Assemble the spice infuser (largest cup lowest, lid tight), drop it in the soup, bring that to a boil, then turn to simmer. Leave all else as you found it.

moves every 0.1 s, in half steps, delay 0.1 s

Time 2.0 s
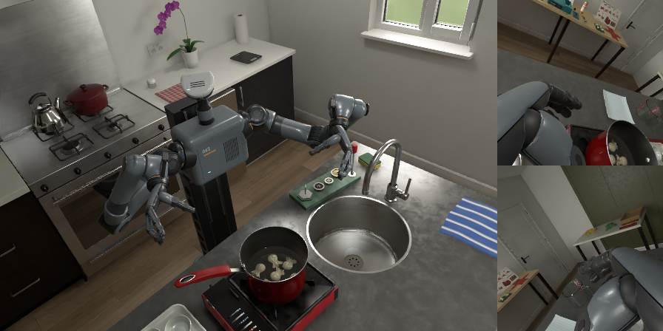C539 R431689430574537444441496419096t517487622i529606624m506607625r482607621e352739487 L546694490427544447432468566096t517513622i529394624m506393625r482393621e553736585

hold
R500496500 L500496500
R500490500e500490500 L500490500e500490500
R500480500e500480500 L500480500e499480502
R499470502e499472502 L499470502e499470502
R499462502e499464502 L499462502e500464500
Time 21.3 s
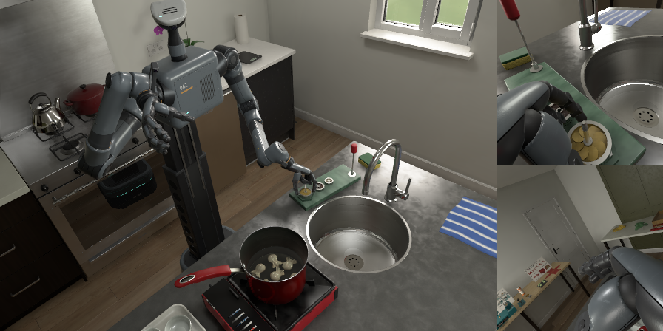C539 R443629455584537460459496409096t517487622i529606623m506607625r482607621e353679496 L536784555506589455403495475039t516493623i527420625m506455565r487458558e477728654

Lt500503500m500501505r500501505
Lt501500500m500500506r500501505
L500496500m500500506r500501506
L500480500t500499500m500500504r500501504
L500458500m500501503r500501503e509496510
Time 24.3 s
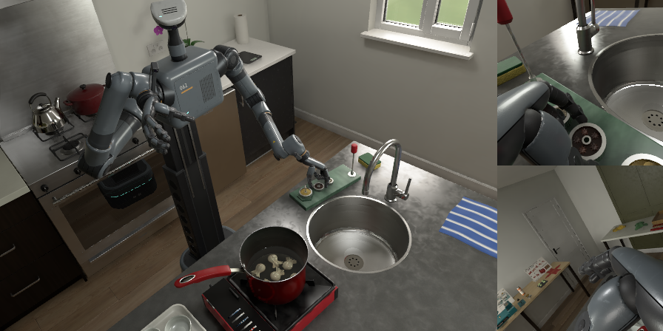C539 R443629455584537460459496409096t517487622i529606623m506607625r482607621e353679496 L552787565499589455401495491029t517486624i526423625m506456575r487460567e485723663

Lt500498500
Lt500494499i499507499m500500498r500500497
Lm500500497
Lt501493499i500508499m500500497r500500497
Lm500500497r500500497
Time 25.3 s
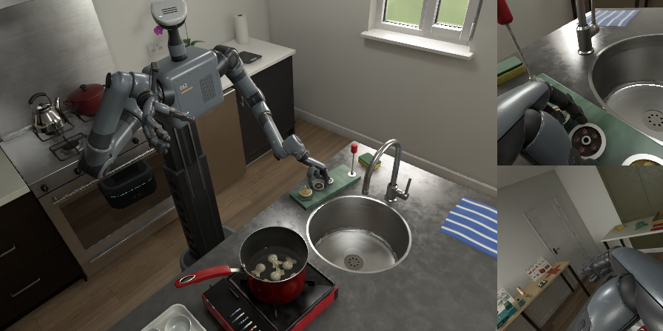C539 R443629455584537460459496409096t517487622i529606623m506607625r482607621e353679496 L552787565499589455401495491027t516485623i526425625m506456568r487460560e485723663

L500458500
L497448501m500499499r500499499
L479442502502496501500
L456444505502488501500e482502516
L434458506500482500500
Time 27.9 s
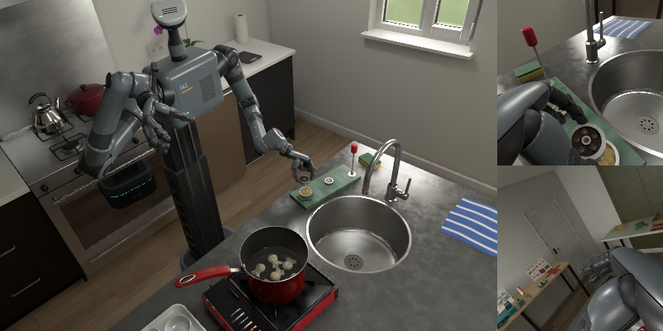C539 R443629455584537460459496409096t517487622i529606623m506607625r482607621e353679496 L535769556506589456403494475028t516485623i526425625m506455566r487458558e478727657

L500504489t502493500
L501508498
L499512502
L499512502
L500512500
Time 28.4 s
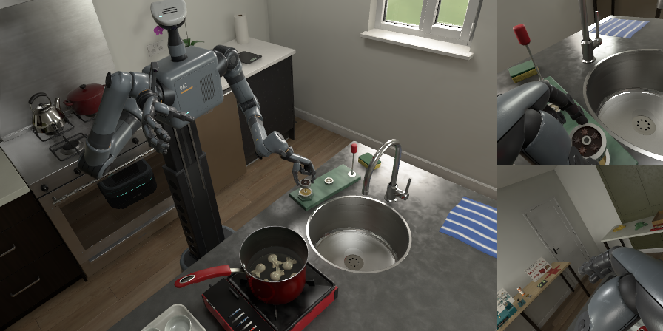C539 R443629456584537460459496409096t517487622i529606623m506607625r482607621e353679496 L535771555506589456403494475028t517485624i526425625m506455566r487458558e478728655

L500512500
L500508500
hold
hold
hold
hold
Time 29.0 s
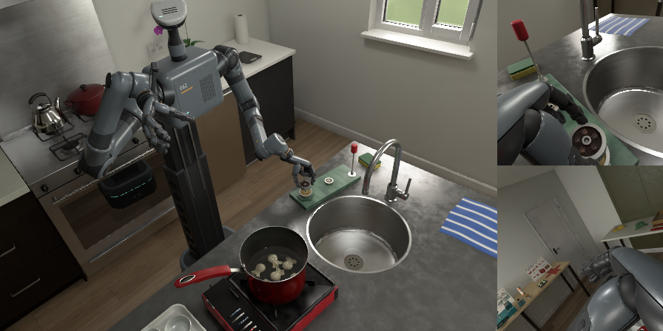C539 R443629455584537460459496409096t517487622i529606623m506607625r482607621e353679496 L535773554506589456403494475028t517485624i526425625m506455566r487458558e478728655

hold
L502498501
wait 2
L500500500
hold
L500510500
L500526500
L500536500
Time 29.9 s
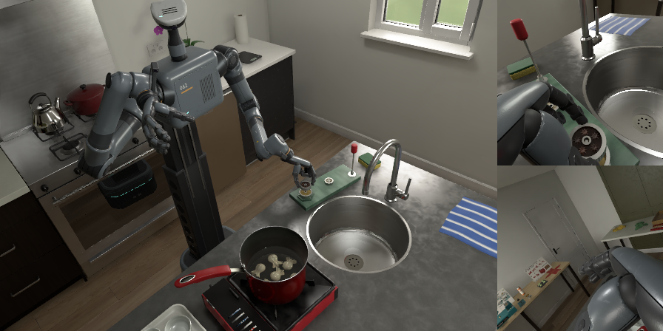C539 R442629455584537460459496409096t517487622i529606623m506607625r482607621e353679496 L536775554506589456403494475028t517485624i526425625m506455566r487458558e478728655

L500536500
L500526500t501496500i500504500
Lt500499500i500500501
Lt500501500i500499500
Lt500502500i500498500
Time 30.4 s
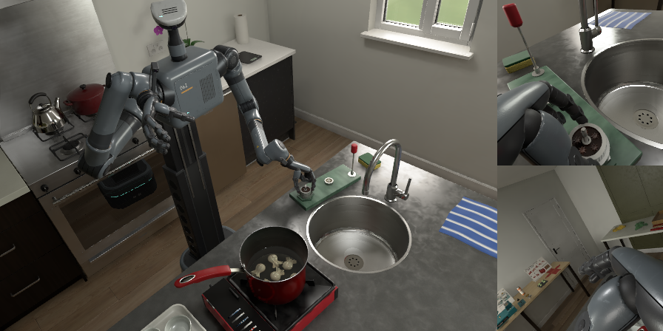C539 R443629455584537460459496409096t517487622i529606623m506607625r482607621e353679496 L536780554506589456403494475029t517485624i526424626m506455566r487458558e477728654

Lt500502500i500498499
Lt500503500i500497500
Lt500504500i500494500m500501503r500501503
Lt500503500m500500505r500501505
Lm500500506r500501506
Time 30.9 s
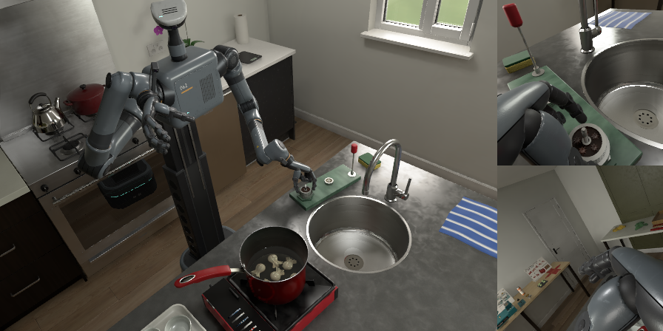C539 R443629455584537460459496409096t517487622i529606623m506607625r482607621e353679496 L536780554506589456403494475037t517490624i527418626m506456568r487459561e477728654

L500490500m500500505r500501505e506498505
L500470500m500501504e508496506
L503450503i500499500m500501503r500500502e506496507
L506434507500498500500t500496500i500503500m500500501r500499500e506498507
L522448521500490500500t500499500i500501500m500500501r500500501e505498509
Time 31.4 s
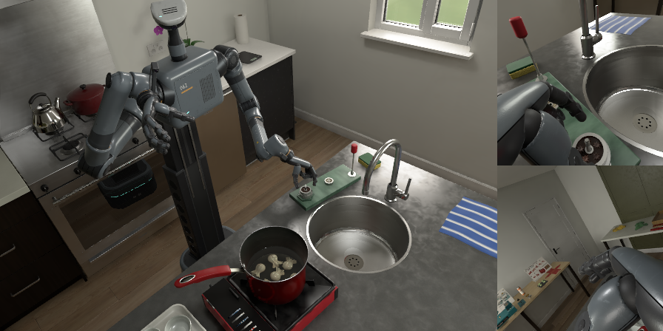C539 R443629455584537460459496409096t517487622i529606623m506607625r482607621e353679496 L536773555507589456403494475037t517491624i527417625m506457574r487460566e478728655

L544486544500480500500e502498510
L563516561500474500500t500496499i500505499m500500499r500500499e499496513
L568526568500470500500t500502500i500500499m500499500r500501500e501496512
L569526566500470500500t500497500i500504500m500500499r500500499
L564526563500472500500t500501500i500499500m500500501r500500501
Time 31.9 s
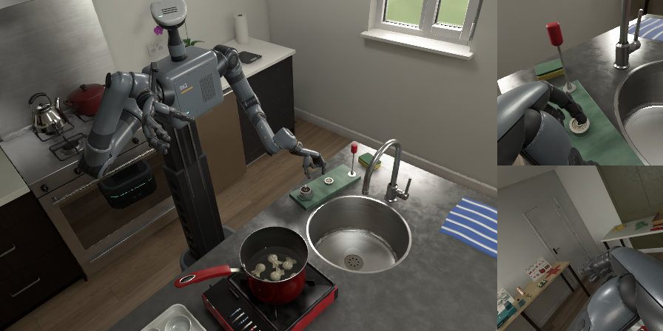C539 R443629455584537460459496409096t517487622i529606623m506607625r482607621e353679496 L550772568516589458411494455034t517488624i527420625m506456574r487460566e479727658

L550520551500478500500t500499500
L534514533500484500500
L519508517
L508502508
hold
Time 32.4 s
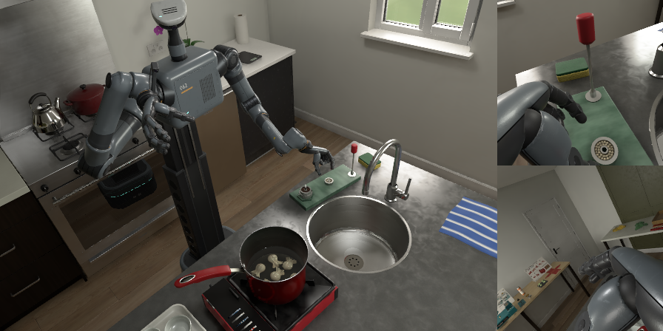C539 R443629455584537460459496409096t517487622i529606623m506607625r482607621e353679496 L561776578521589460419494442033t517487624i527420625m506456575r487460567e479727658

hold
L500500500500498500500
hold
hold
L501514492t500499500i500501500
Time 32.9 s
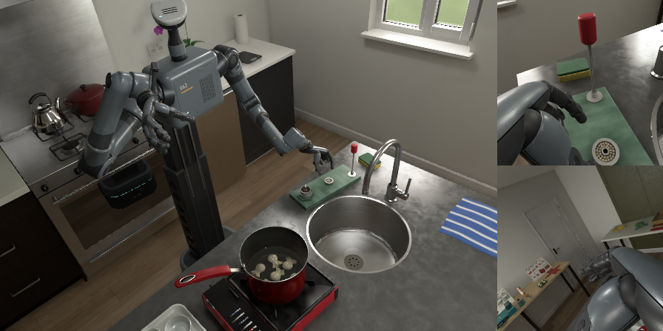C539 R443629455584537460459496409096t517487622i529606623m506607625r482607621e353679496 L561776579522589460419494441033t517487624i527420625m506456575r487460567e479727658

L505530485t500495500i499505500m500500498r500500498
L508540482t500501500i500500501m500500499r500500499e513500480
L511540481t500496500i500504500
L509534484t500499500i500501500m500500501r500500501
L505526489t500497499i500504499
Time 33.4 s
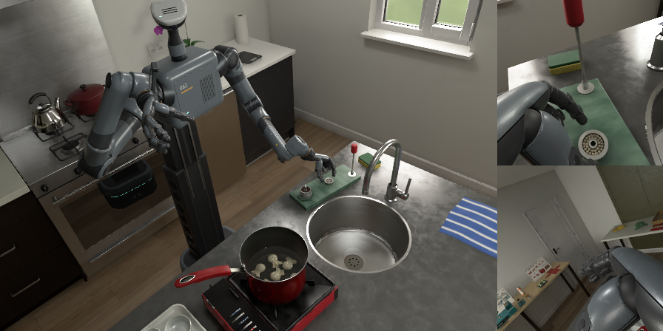C539 R443629455584537460459496409096t517487622i529606623m506607625r482607621e353679496 L563785574522589460419494441027t517484624i526424625m506456574r487460566e482727652

L502512495t500500499i500499500
Li500499500
Lt500501500
L499500502t500498501i500503500
Lt500495501i500505500
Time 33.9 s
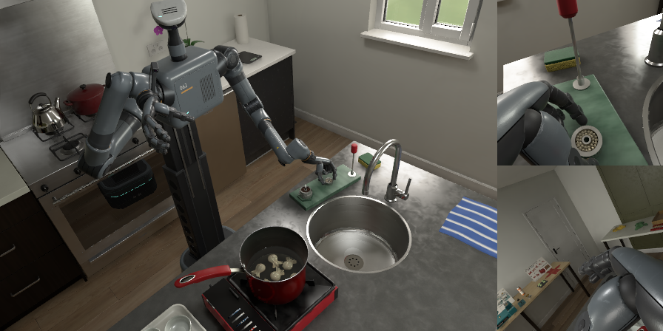C539 R442629455584537460459496409096t517487622i529606623m506607625r482607621e353679496 L563787573522589460419494441027t517484623i526424625m506456575r487460567e482727651

hold
L500500500t500495500i500504500
Lt500498500i500502500
Lt500494499i499506499m500500498r500500498
Lm500500497r500500497
Lt500492498i499508498m500500497r500500497
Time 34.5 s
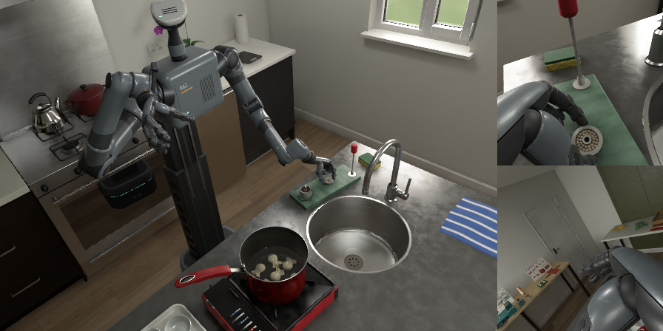C539 R443629455584537460459496409096t517487622i529606623m506607625r482607621e353679496 L563787573522589460419494441021t517479624i526428625m506456574r487460566e482727651

Lt501493499m500500497r500500497
Lm500500497r500500497
Lm500500497r500500497
L500498500
L500488500t502492499m500500497r500499498
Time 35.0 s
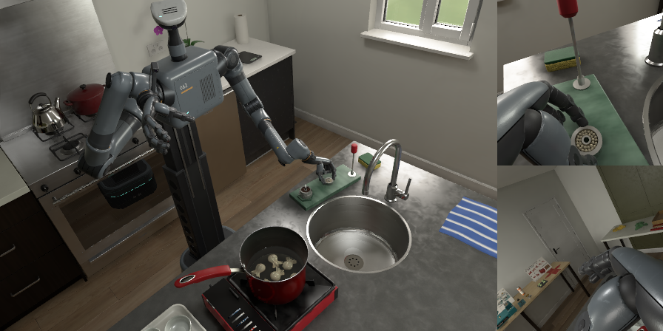C539 R443629455584537460459496409096t517487622i529606623m506607625r482607621e353679496 L564787573522589460419494441021t516480624i526429625m506456569r487460561e482727651

L500472500
L500454500
L494440499500502500500m500500498r500499499
L476442496500508500500e497498523
L454452490500516500500e490498533
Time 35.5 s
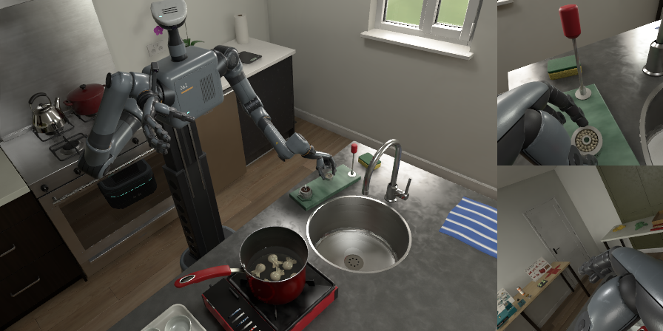C539 R443629455584537460459496409096t517487622i529606623m506607625r482607621e353679496 L562776573521589460418494443021t516480624i526429625m506456565r487458559e482727654

L430468484500526500500e478498539
L414480481500530500500e473498541
L410488480500530500500e474496539
L418490483500530500500
L440492487500522500500
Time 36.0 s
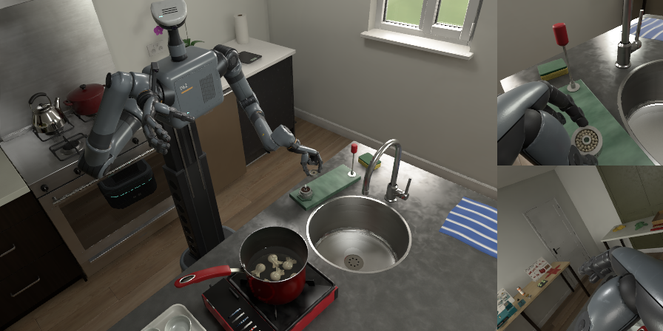C539 R442629455584537460459496409096t517487622i529606623m506607625r482607621e353679496 L541769569511589456407494464021t516480624i526429625m506456565r487458558e475726665

L462496492499514502500
L482498496
L496500498
hold
hold
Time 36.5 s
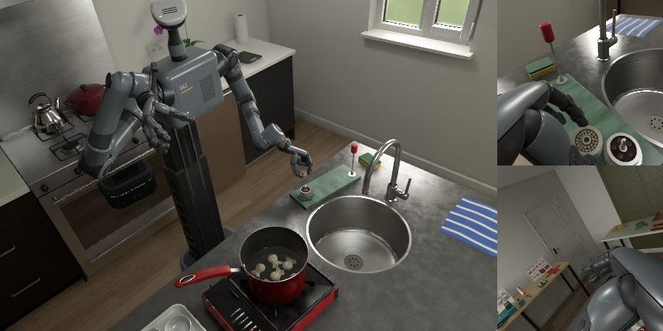C539 R443629455584537460459496409096t517487622i529606623m506607625r482607621e353679496 L534768567507589455404494473021t516480624i526429625m506456565r487458558e474726666

L502500486
L504500467
L506500452
L506502448
L504502458
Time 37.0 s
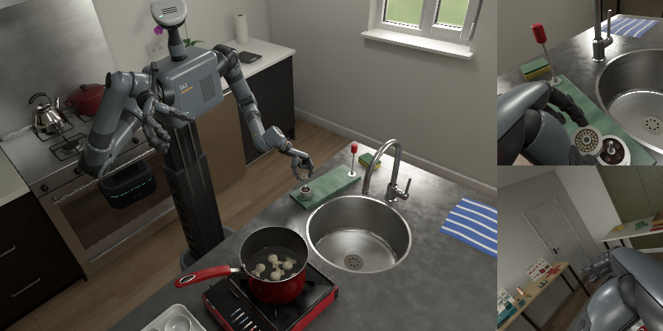C539 R443629456584537460459496409096t517487622i529606623m506607625r482607621e353679496 L535768560507589455404494472021t516480624i526429625m506456565r487458558e476728658

L502500475
L500504489
L501508498
L501510503e506498505
L500512500
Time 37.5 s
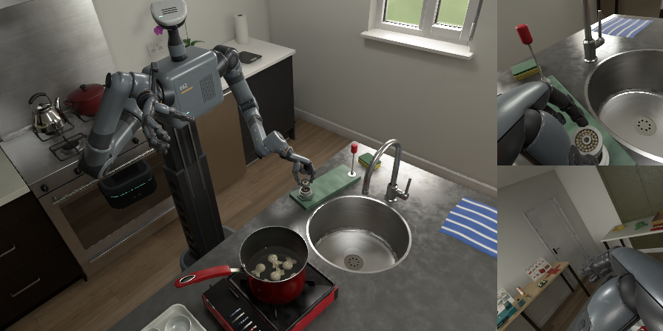C539 R442629456584537460459496409096t517487622i529606623m506607625r482607621e353679496 L535770555507589455404493472021t516480624i526429625m506456565r487458558e477728655

L501514498
L500512500
L499506502
L499502502
hold
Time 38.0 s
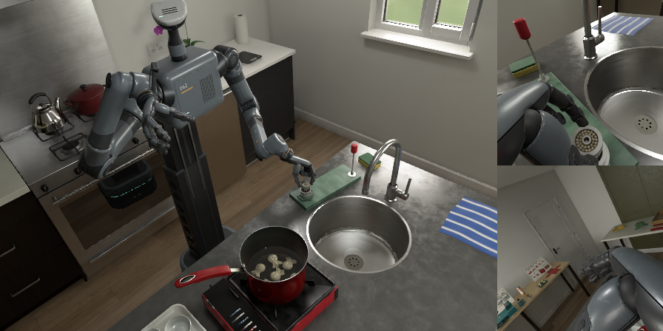C539 R443629455584537460459496409096t517487622i529606623m506607625r482607621e353679496 L535773554507589455404493472021t516480624i526429625m506456565r487458558e477728655

hold
L500510500
L500520500
L500522500
L500518500t502494499i500505499
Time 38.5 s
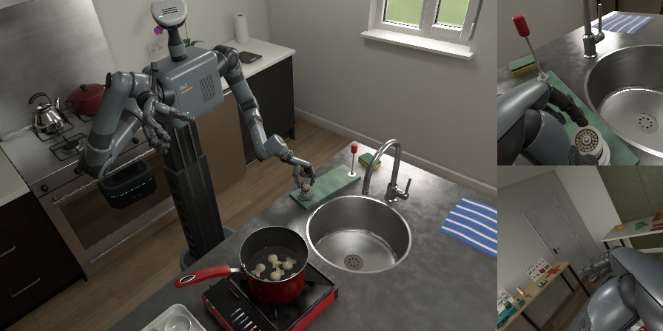C539 R443629455584537460459496409096t517487622i529606623m506607625r482607621e353679496 L535775554507589455404494473021t516480624i526429625m506456565r487458558e477728654

Lt501498500i500502500
L500502500500502500500t500501500i500499500
Lt499501500i500499500
Lt499502500i500498500
Lt500503500i500498500
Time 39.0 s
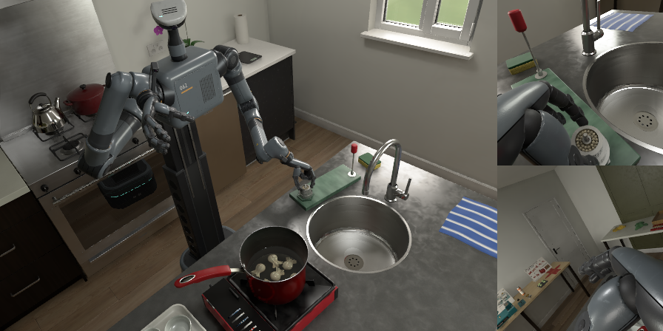C539 R443629455584537460459496409096t517487622i529606623m506607625r482607621e353679496 L535777554506589455404494473023t516481624i526427625m506456565r487458558e477728654

Lt500505500i500495500m500500502r500500501
Lm500501505r500501504
Lt500502500m500501507r500502506
L500496500m500500506r500501505
L500478500m500499504r500501504
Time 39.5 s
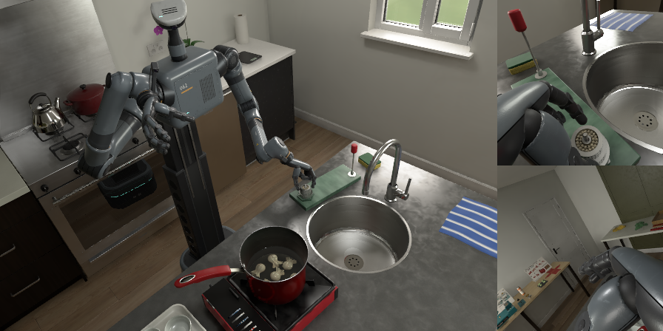C539 R443629455584537460459496409096t517487622i529606623m506607625r482607621e353679496 L535777554506589455404494473030t516486624i526422625m506457570r487459562e477728654

L500460500m500499503
L500450500
L500452500e507498503
L500470500e507498503
Le504498502
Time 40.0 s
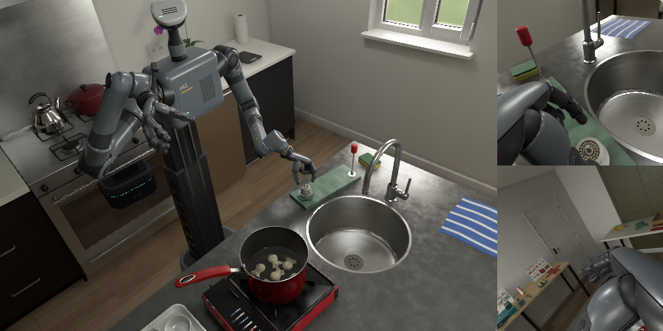C539 R443629455584537460459496409096t517487622i529606623m506607625r482607621e353679496 L535767554506589455404494473030t516486624i526422625m506456575r487460566e478728655

hold
hold
hold
Lt500503500i500496501m500500504
Lt500511501i501489502m500495522
Lt501520500i502479500m500473542
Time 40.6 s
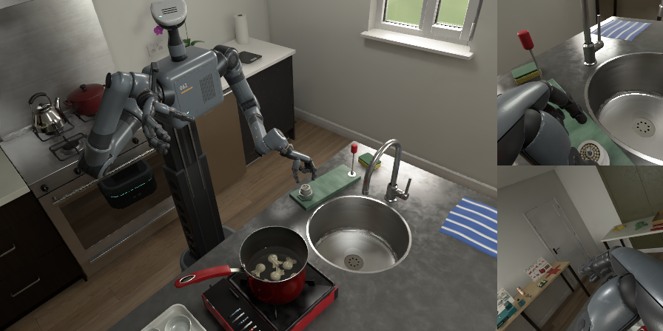C539 R443629455584537460459496409096t517487622i529606623m506607625r482607621e353679496 L535766554506589455404494473033t516487624i527419626m506456578r487460566e478728655

Lt501522498i502480498m500448542
Lt501516497i501487498m500449525
Lt500508498i501492498m500464507
Lm500483500
hold
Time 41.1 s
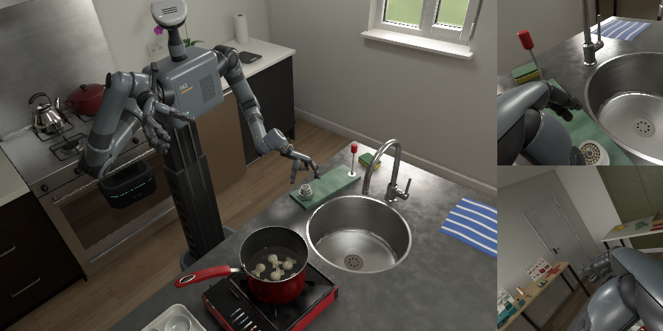C539 R443629455584537460459496409096t517487622i529606623m506607625r482607621e353679496 L535766554506589455404494473096t517513622i529394624m506396625r487460566e478728655

L502498501t500498501i500502501m500502500
L513490506503504499500t500492502i499508502m500510500
L529478513508510497500t500488502i499511501m500511500
L549464524512518497500t500487501i499512500m500511500
L565452531517524497500i499510499m500511499
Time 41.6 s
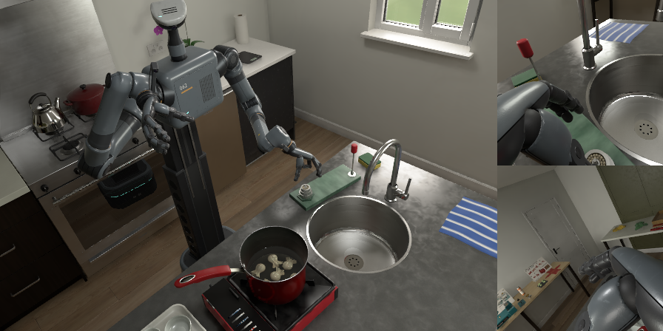C539 R442629455584537460459496409096t517487622i529606623m506607625r482607621e353679496 L541762557505591460402496480080t517502624i528406625m506406625r487460566e483726657

L573446533519528497500i499511500m500512500e566466523
L575444533521528498500i499512500m500512500
L575442533521528496500t500497498i499511500m500511500
L575444533519528496500t500492499i500505500m500505500
L575448533519528497500t500489500i500503500m500503500
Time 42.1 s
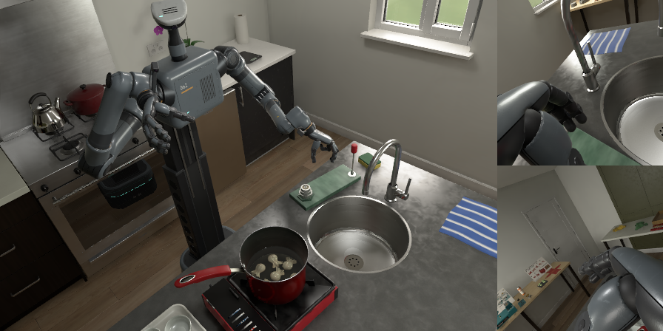C539 R443629455584537460459496409096t517487622i529606623m506607625r482607621e353679496 L561747567500597477400501506054t517493624i526422625m506423625r487460566e499716662

L574452535519528497500t500499500i500501500
L580464538519528496500t500493500i500506499m500505499e552448517
L583478539519526496500t500498500i500501500m500501500
L585492540517522497500t500495500m500499500
L581502538514520498500t500492499i500502500m500502499
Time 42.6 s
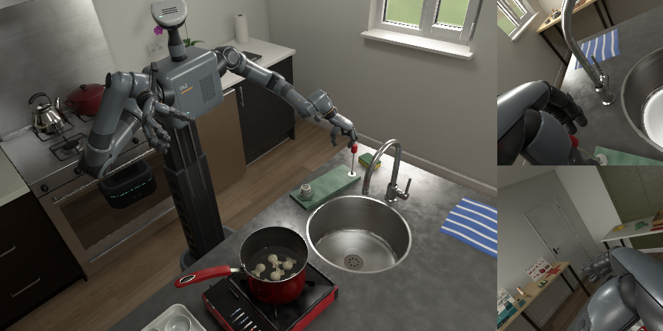C539 R443629456584537460459496409096t517487622i529606623m506607625r482607621e353679496 L581739576499600493404501529044t517486624i526425624m506425624r487460566e510705665

L563506530510516498500t501482497i499508499m500508498r500500498
L541506521505510498500t499500500i500499500m500499500r500500501
L519504511503504499500t499505501m500496501
hold
hold
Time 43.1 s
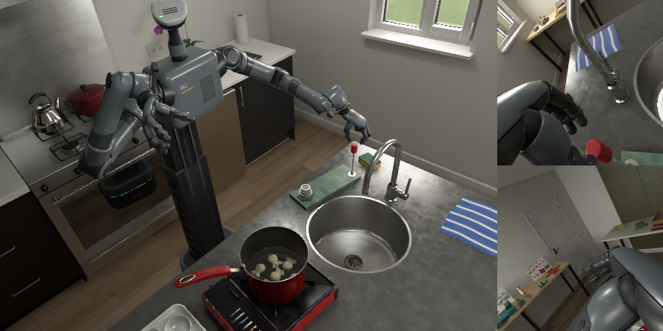C539 R443629455584537460459496409096t517487622i529606623m506607625r482607621e353679496 L593740582500600500408500539040t516481624i526425625m506425624r487460567e515700664

hold
hold
hold
L502514501t500497500
L504530502t501492499i500503500m500503500r500499499
L502538501t500498500i500502500m500502500
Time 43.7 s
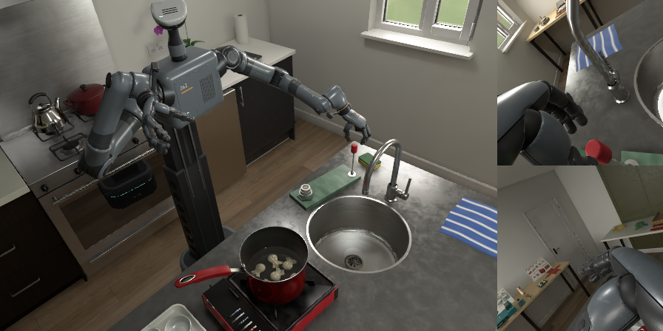C539 R443629455584537460459496409096t517487622i529606623m506607625r482607621e353679496 L593742582500600500408500538039t516480624i526425625m506424624r487460567e515701664

L500538500t500495500i500502500m500502500
L499536502t500502500r500500501
L499530502t500502500
L499516502
L500504500
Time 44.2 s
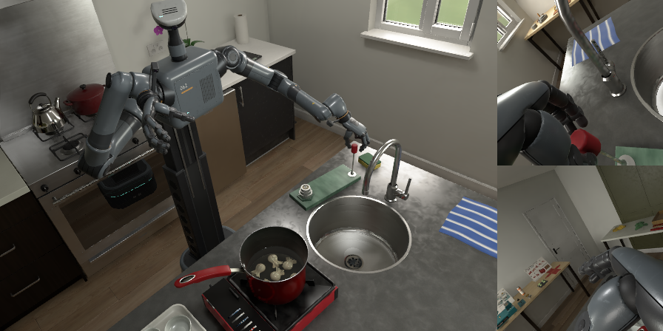C539 R443629455584537460459496409096t517487622i529606623m506607625r482607621e353679496 L594751582500600500408500539035t517478623i526427625m506427624r487459567e513703663

hold
Lt500498500i500502500m500502500
Lt500495500i500505500m500504500
Lm500504500
Lt500496500i500505500m500504500
Lt500496500i500505500m500504500
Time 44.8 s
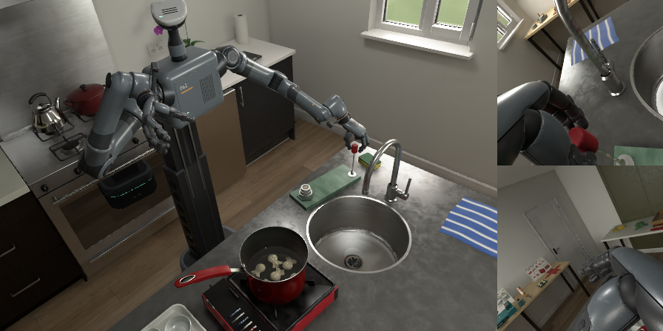C539 R443629455584537460459496409096t517487622i529606623m506607625r482607621e353679496 L594752582500600500408500538027t517475623i525431625m506431624r487459567e513703663

Li500505500m500504500
Lt500501500i500501500m500504500
Li500499500m500504500
Lm500504500
Lm500505500
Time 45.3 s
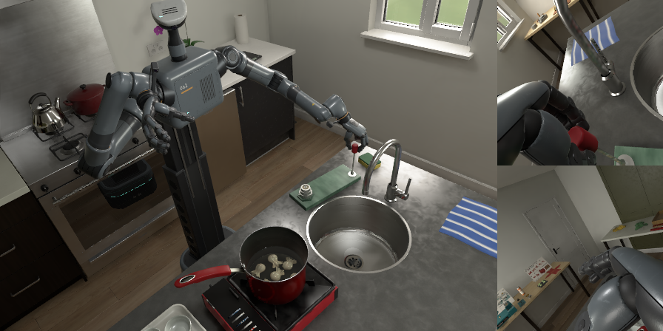C539 R443629455584537460459496409096t517487622i529606623m506607625r482607621e353679496 L594751582500600500408500538023t517475624i525434625m506437624r487459567e513703663

Lt501493499i500504499m500501499r500500499
Lt501484496i499508498m500504498r500500497
Lt501483495i499508498m500505497
Lt501482495i499509498m500508497r500500497
Lt502480494i499511497m500510496r500500497
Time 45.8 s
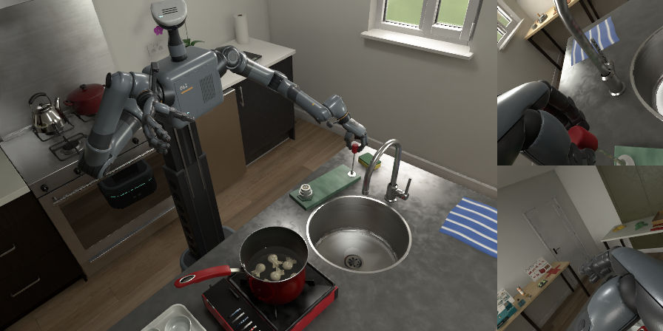C539 R443629455584537460459496409096t517487622i529606623m506607625r482607621e353679496 L594752582500600500408500538019t517472623i525435624m506437624r487459565e513703663

Lt502479493i499512496m500511495r500500497
Lm500510495r500500497
L500496500r500500497
L500482500
L500466500r500499497
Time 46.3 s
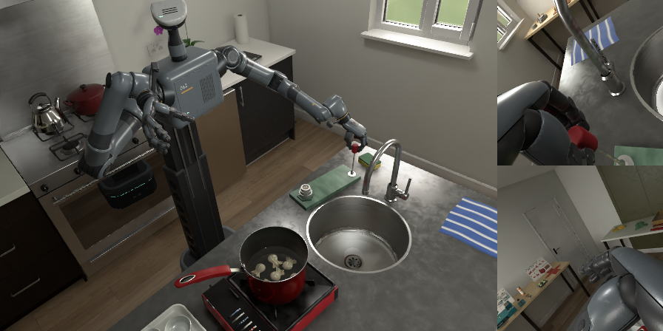C539 R443629455584537460459496409096t517487622i529606623m506607625r482607621e353679496 L594751582500600500408500538018t516471623i525436624m506438624r487459560e513703663

L500450500
L498438499500498500500e514478508
L486424492500496500500r500499499e515476507
L470418484500492500500
L443440470502490501500t503477492i499512496
